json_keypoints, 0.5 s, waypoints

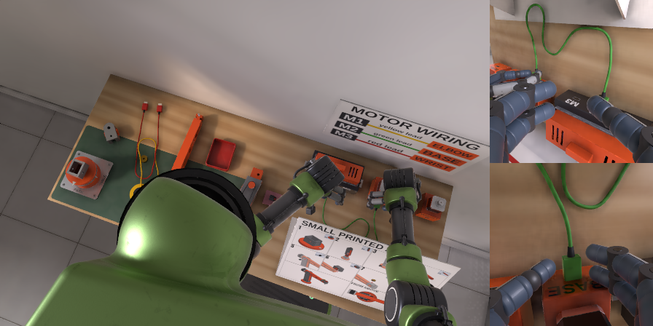R 482 -106 39, -11 18 -98, -22 95 20, 29, tips 0 -24 145, 12 22 147, -12 24 147. L 402 49 136, 15 -52 -84, -14 83 -54, 29, tips 0 24 146, 12 -22 147, -12 -23 147. Base. Camera 77 147 1285, 24 15 -96, 50 -86 -1
{"right": {"points": [494.8, -128.1, 156.3, 487.3, -129.9, 34.0, 476.3, -82.7, 44.0], "thumb": [0.0, -23.6, 145.1], "index": [11.5, 21.9, 146.6], "middle": [-11.5, 24.0, 147.2]}, "left": {"points": [383.8, 111.1, 236.7, 398.7, 69.1, 122.6, 405.9, 28.4, 149.1], "thumb": [0.0, 23.6, 145.5], "index": [11.5, -22.5, 146.7], "middle": [-11.5, -22.8, 146.9]}, "base": [0.0, 0.0, 0.000]}

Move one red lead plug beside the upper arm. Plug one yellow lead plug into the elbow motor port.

{"right": {"points": [466.9, -115.5, 221.5, 468.8, -103.5, 99.6, 464.6, -56.9, 114.0], "thumb": [0.0, -23.8, 145.2], "index": [11.5, 22.5, 146.4], "middle": [-11.5, 23.0, 147.2]}, "left": {"points": [396.5, 156.7, 252.4, 427.5, 135.0, 135.7, 438.9, 91.2, 157.8], "thumb": [0.0, 24.2, 145.5], "index": [11.5, -23.1, 147.0], "middle": [-11.5, -22.6, 146.9]}, "base": [0.2, -0.4, 0.000]}
